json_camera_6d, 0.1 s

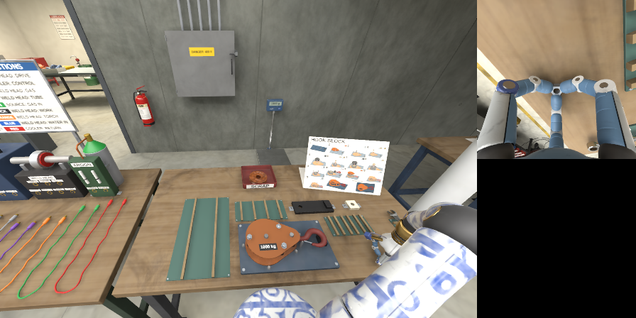R 583 407 716, 0 80 61, 78 -38 50, 14, tips 0 -15 132, 13 7 132, -13 7 132. Base. Camera 744, 0 -80 -60
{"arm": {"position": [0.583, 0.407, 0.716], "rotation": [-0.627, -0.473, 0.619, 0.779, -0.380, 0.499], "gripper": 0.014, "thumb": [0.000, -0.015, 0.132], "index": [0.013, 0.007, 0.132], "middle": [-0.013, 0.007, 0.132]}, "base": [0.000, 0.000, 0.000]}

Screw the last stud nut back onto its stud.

{"arm": {"position": [0.583, 0.407, 0.716], "rotation": [-0.627, -0.473, 0.619, 0.779, -0.380, 0.499], "gripper": 0.000, "thumb": [0.000, -0.010, 0.128], "index": [0.004, 0.003, 0.126], "middle": [-0.005, 0.003, 0.127]}, "base": [0.000, 0.000, 0.000]}
